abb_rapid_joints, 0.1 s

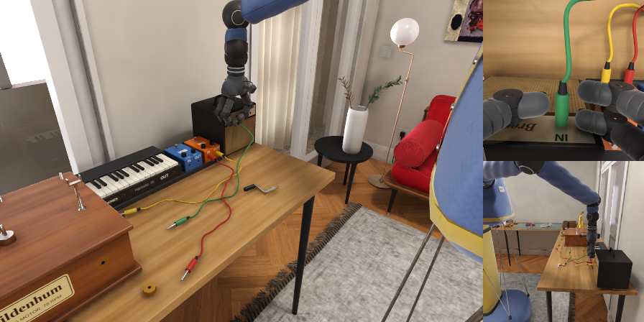R joints 94 44 -116 88 -66 2 52, 824 -374 928, 2 -1 -100, 14 99 0, 24, tips 0 -24 159, 15 22 160, -15 22 160. Torso joints 836. Base. Camera 172 487 1355, 52 -71 -48, -81 -59 0
MoveAbsJ [93.7,44.3,-116.0,88.4,-66.0,1.7,52.4], vmax, fine, tool0;
g_MoveTo 24.0;
Set_thumb [0.0,-24.4,159.1];
Set_index [15.2,21.8,160.0];
Set_middle [-15.2,22.5,159.9];
Set_torso [835.8];
Set_base [0.0,0.0,0.0];

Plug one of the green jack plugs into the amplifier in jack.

MoveAbsJ [94.7,45.3,-115.7,91.2,-66.3,0.6,51.9], vmax, fine, tool0;
g_MoveTo 25.3;
Set_thumb [0.0,-24.2,159.1];
Set_index [15.2,22.8,160.1];
Set_middle [-15.2,25.2,160.4];
